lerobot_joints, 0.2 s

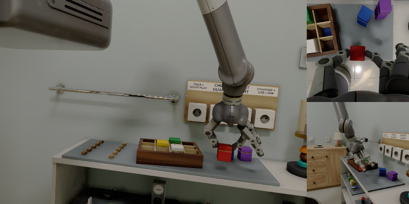R joints 14 62 -16 94 83 31 -34, 684 -219 115, 43 9 -90, 22 -97 1, 40, tips 0 -34 176, 30 111 168, 0 30 178, -30 111 167. Torso joints 944. Camera -190 -338 323, 90 43 -9, 43 -90 7
{"j1.pos": 13.5, "j2.pos": 62.4, "j3.pos": -16.0, "j4.pos": 94.1, "j5.pos": 82.7, "j6.pos": 31.0, "j7.pos": -34.0, "grip.pos": 26, "thumb_x.pos": 0.0, "thumb_y.pos": -33.5, "thumb_z.pos": 175.5, "index_x.pos": 30.3, "index_y.pos": 111.0, "index_z.pos": 167.5, "middle_x.pos": 0.0, "middle_y.pos": 29.5, "middle_z.pos": 177.7, "ring_x.pos": -30.3, "ring_y.pos": 111.3, "ring_z.pos": 167.4, "t1.pos": 944.0}

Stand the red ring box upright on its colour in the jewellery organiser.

{"j1.pos": 7.9, "j2.pos": 58.5, "j3.pos": -19.7, "j4.pos": 97.6, "j5.pos": 80.0, "j6.pos": 28.1, "j7.pos": -18.5, "grip.pos": 16, "thumb_x.pos": 0.0, "thumb_y.pos": -20.5, "thumb_z.pos": 172.5, "index_x.pos": 30.3, "index_y.pos": 103.0, "index_z.pos": 172.5, "middle_x.pos": 0.0, "middle_y.pos": 9.4, "middle_z.pos": 171.7, "ring_x.pos": -30.3, "ring_y.pos": 103.3, "ring_z.pos": 172.4, "t1.pos": 944.0}
